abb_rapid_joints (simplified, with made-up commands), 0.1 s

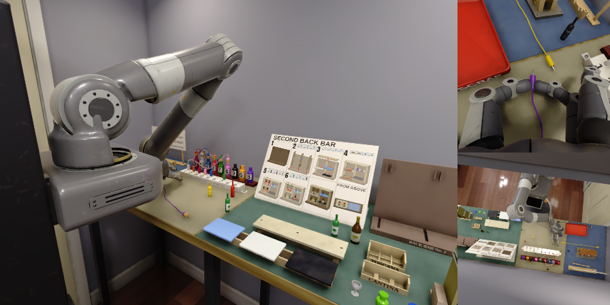R joints 5 66 46 131 20 -47 27, 421 410 886, 34 62 -70, 93 -33 15, 5, tips 0 -17 159, 30 104 173, 0 11 161, -30 109 169. Torso joints 860. Base. Camera -106 -501 1275, 73 64 -25, 66 -75 1
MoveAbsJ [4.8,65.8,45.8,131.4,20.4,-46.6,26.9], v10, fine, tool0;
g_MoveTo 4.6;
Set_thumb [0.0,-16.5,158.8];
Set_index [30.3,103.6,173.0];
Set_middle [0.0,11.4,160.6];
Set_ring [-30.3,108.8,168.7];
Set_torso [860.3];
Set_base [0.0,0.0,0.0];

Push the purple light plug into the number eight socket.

MoveAbsJ [4.3,58.6,47.3,131.9,22.5,-38.5,24.5], v300, fine, tool0;
g_MoveTo 0.0;
Set_thumb [0.0,-3.0,149.8];
Set_index [30.3,108.1,169.9];
Set_middle [0.0,-9.1,146.6];
Set_ring [-30.3,100.9,173.6];
